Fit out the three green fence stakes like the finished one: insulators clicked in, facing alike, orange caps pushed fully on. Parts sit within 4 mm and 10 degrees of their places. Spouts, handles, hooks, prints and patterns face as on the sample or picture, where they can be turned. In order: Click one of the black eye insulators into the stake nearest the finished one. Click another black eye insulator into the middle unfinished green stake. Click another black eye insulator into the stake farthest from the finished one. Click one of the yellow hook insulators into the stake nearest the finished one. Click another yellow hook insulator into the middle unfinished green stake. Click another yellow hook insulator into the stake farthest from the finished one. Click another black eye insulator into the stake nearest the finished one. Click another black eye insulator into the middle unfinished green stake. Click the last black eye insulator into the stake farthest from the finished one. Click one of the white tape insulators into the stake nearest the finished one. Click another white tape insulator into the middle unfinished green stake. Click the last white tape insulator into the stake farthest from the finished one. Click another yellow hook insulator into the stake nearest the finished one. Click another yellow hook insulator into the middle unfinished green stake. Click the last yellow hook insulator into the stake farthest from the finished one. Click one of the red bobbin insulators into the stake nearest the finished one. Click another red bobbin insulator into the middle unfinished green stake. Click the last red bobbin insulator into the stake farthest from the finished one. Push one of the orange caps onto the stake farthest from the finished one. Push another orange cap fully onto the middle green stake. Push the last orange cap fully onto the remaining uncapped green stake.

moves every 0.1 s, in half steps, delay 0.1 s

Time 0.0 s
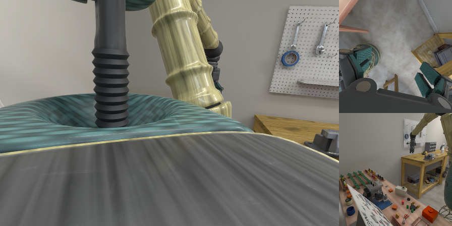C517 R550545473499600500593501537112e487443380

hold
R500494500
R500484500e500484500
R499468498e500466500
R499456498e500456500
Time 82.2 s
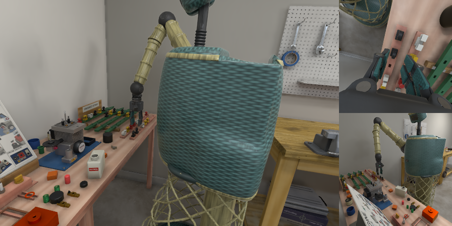C517 R452611541500600500402500520041e492444578

R502552499e452538501
R502534499e473528507
R500516500
R500506500
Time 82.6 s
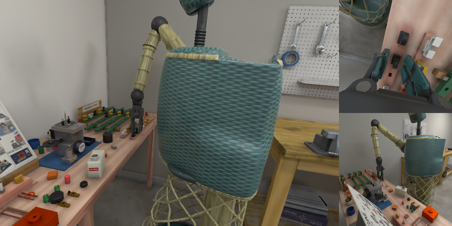C517 R453621540500600500402500520041e481452577

R500502500
hold
hold
R500500500501500502460
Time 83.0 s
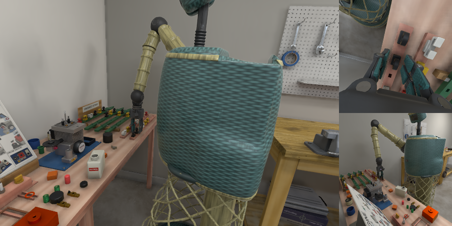C517 R453622540500600500402500520041e480453578

hold
hold
hold
hold
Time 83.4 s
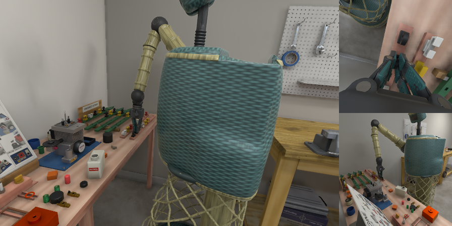C517 R453621541499600500402499520009e481452578

hold
hold
R499488498
R499466498
R497436503e553450488
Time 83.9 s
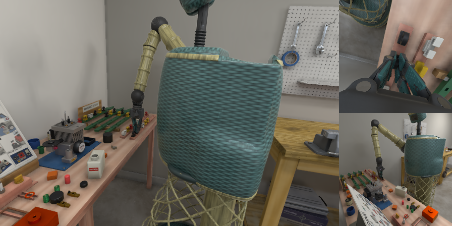C517 R453621540500600500402500520009e481452577

R492414509e586446505
R477416525e596466529
R455438547499502498500e582498548
R435464564e554524554
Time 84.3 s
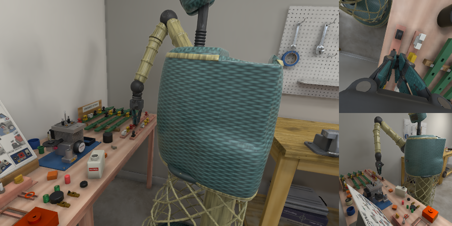C517 R451605543499600500402499520009e497442578

R428486573e525536549
R424496576e505540540
R424498576e497540535
R426500576e493540530
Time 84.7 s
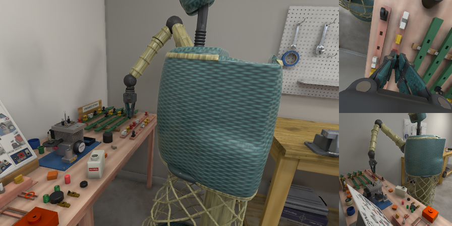C517 R436600558500600499402501521009e505449589

R424500576e488540527
R426500576e483540525
R424498574e480538522
R426502574e474540517
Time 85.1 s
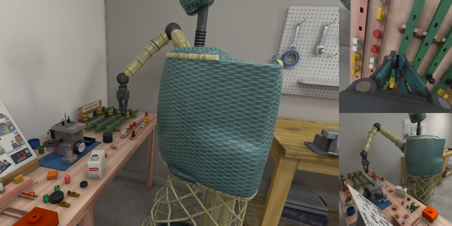C517 R422600573500600499402501521009e503458596

R428508573e469544515
R439522563e466544512
R453538548e463544510
R473548526e466536505
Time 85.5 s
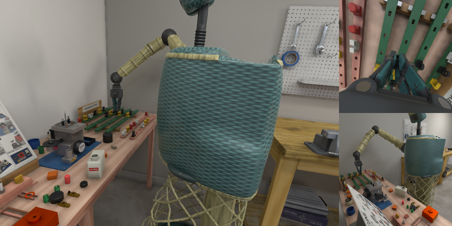C517 R405602591501600499402501521009e497467600

R488546508e475526502
R497532499
R501516497
hold
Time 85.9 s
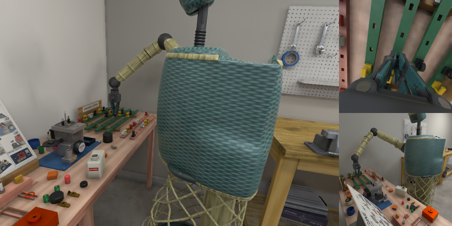C517 R401611594500600500402500521009e491474601

R501502497500498500500
hold
hold
R500500500
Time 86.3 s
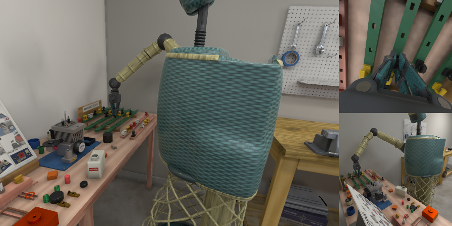C517 R401612594500600500402500520009e491474601

R500502500
R501506497
R501508497
R499510498500500500508
R500514500
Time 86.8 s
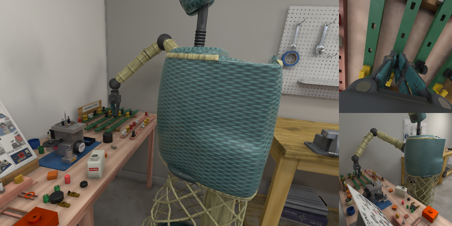C517 R401614594500600500402500520009e490475601

R499516498
R499510498
R501504497
hold
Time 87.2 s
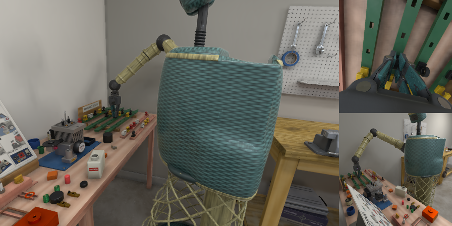C517 R401616594500600500402500520009e489476600

hold
R502518499
R502530499
R500542500
